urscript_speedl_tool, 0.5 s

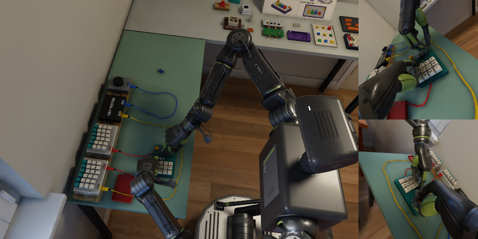R 30 1092 561, -2 100 -3, -92 -3 -40, 0, tips 21 43 121, 22 54 124, 6 62 125, -10 43 56, -22 42 51. L -62 1127 471, 1 99 10, -5 10 -99, 0, tips 33 -78 94, 29 -109 121, 6 -40 64, -10 -38 59, -22 -38 55. Base. Camera 1140, 4 84 55, 100 -4 0

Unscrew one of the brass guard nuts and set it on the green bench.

speedl(in_tool([-0.004, 0.001, -0.003, -0.02, 0.03, -0.71]), a=5) # right
rq_move(254) # right
set_thumb([0.000, 0.003, -0.001]) # right
set_index([0.000, 0.000, 0.000]) # right
set_middle([0.000, -0.002, 0.000]) # right
set_ring([0.000, 0.000, 0.000]) # right
set_little([0.000, 0.000, 0.000]) # right
speedl(in_tool([0.000, 0.000, 0.000, 0.00, 0.00, 0.00]), a=5) # left
rq_move(255) # left
set_thumb([0.000, 0.000, 0.000]) # left
set_index([-0.001, -0.002, 0.000]) # left
set_middle([0.000, 0.000, 0.000]) # left
set_ring([0.000, 0.000, 0.000]) # left
set_little([0.000, 0.000, 0.000]) # left
set_base([0.000, 0.000, 0.000])
